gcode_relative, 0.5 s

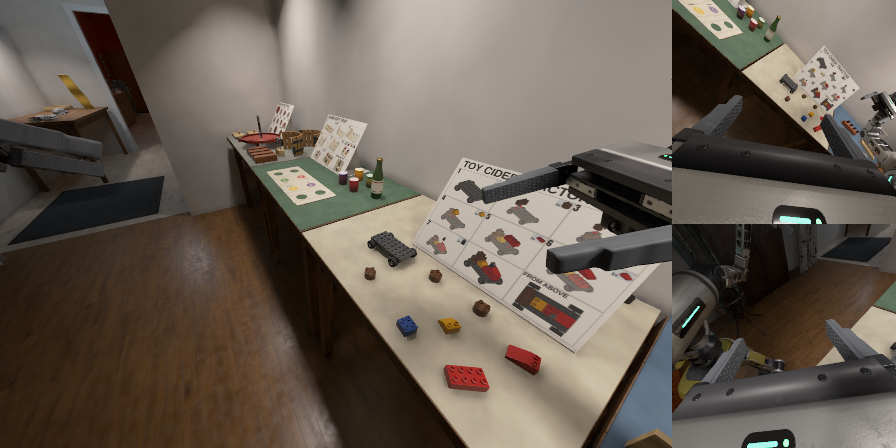R 358 -112 346, -13 91 -38, 99 14 -1, 110. L 332 413 372, 72 -55 -44, -39 -83 40, 110. Base. Head 14 33. Camera 126 22 464, 81 21 -55, 25 -97 0

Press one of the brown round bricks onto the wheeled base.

T2 G91 G1 X0.1 Y-0.7 Z0.0
M100 (base) 0.0 0.0 12.2
